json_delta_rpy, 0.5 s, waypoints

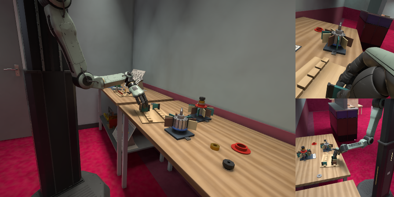R 247 477 72, 32 28 -91, 85 -51 14, 0, tips 19 46 149, 31 65 150, 8 66 150, -14 50 71. Base. Camera 923 -235 372, -66 71 -24, 73 69 6

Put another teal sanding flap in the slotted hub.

{"arm": {"position": {"x": 90.9, "y": -37.9, "z": 40.0}, "rotation": {"roll": 0.4, "pitch": 0.3, "yaw": 6.0}, "thumb": {"thumb_x": 2.0, "thumb_y": 15.6, "thumb_z": -5.1}, "index": {"index_x": -1.6, "index_y": -7.7, "index_z": -2.5}, "middle": {"middle_x": 0.0, "middle_y": -6.1, "middle_z": -3.0}, "ring": {"ring_x": 0.0, "ring_y": 1.0, "ring_z": -3.0}}, "base": {"forward": -0.6, "left": 0.0, "turn_left": 0.0}}
